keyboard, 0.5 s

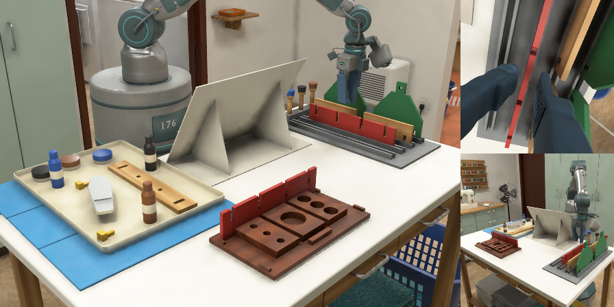R 374 530 1591, -1 100 0, 73 0 68, 23. Base. Camera 1513, 0 41 91, 100 1 0

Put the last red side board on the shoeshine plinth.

> a3 f22 s4 q1
